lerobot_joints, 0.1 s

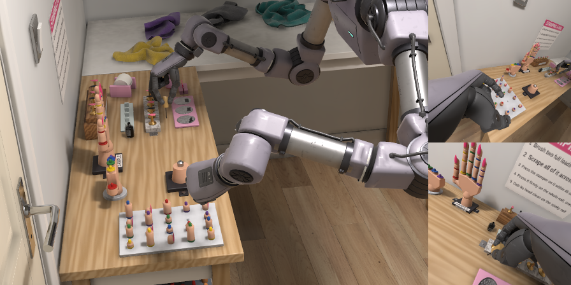R joints 6 19 116 23 -79 14, 507 -314 92, 5 18 -98, 100 -2 5, 7, tips 15 36 124, 21 57 125, 5 58 125, -12 43 56, -28 40 51. L joints 3 58 114 95 -68 23, 441 312 182, -29 -67 -69, -96 25 16, 23, tips 15 -20 125, 23 -73 125, 5 -43 74, -11 -40 66, -27 -38 59. Torso joints 489. Base. Camera 565 1565 949, -9 -88 -47, -99 13 -5
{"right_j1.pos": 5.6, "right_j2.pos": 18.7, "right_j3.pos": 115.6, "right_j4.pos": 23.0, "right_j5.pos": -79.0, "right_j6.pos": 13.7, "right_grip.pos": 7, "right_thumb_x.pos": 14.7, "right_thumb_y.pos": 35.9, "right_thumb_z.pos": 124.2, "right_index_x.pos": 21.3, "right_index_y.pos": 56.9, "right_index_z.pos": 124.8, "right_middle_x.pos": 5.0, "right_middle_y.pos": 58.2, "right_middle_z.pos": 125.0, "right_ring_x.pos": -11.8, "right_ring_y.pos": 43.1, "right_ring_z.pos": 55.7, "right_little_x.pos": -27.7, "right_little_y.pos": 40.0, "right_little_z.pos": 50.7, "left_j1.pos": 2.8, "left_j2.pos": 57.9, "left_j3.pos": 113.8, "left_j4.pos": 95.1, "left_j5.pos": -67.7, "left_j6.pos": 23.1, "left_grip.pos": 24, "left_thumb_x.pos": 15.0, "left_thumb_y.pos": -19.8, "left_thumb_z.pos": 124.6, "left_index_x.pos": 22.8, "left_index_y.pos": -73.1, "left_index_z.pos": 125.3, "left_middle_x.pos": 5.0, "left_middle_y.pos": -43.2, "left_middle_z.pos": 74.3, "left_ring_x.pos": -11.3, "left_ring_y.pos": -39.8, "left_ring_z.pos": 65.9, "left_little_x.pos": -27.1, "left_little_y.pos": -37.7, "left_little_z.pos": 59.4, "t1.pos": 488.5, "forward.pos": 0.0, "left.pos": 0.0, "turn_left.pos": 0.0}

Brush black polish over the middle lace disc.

{"right_j1.pos": -6.9, "right_j2.pos": 32.3, "right_j3.pos": 121.3, "right_j4.pos": 34.7, "right_j5.pos": -67.7, "right_j6.pos": 22.9, "right_grip.pos": 0, "right_thumb_x.pos": 16.3, "right_thumb_y.pos": 58.7, "right_thumb_z.pos": 115.2, "right_index_x.pos": 20.4, "right_index_y.pos": 46.0, "right_index_z.pos": 120.7, "right_middle_x.pos": 5.0, "right_middle_y.pos": 47.6, "right_middle_z.pos": 119.8, "right_ring_x.pos": -11.6, "right_ring_y.pos": 43.2, "right_ring_z.pos": 55.8, "right_little_x.pos": -27.4, "right_little_y.pos": 39.8, "right_little_z.pos": 51.1, "left_j1.pos": 2.9, "left_j2.pos": 57.8, "left_j3.pos": 113.8, "left_j4.pos": 94.9, "left_j5.pos": -67.8, "left_j6.pos": 23.1, "left_grip.pos": 25, "left_thumb_x.pos": 14.3, "left_thumb_y.pos": -19.6, "left_thumb_z.pos": 123.8, "left_index_x.pos": 22.8, "left_index_y.pos": -73.5, "left_index_z.pos": 125.3, "left_middle_x.pos": 5.0, "left_middle_y.pos": -43.2, "left_middle_z.pos": 74.4, "left_ring_x.pos": -11.3, "left_ring_y.pos": -39.8, "left_ring_z.pos": 66.0, "left_little_x.pos": -27.4, "left_little_y.pos": -37.6, "left_little_z.pos": 59.1, "t1.pos": 488.6, "forward.pos": 0.0, "left.pos": -0.1, "turn_left.pos": 0.0}
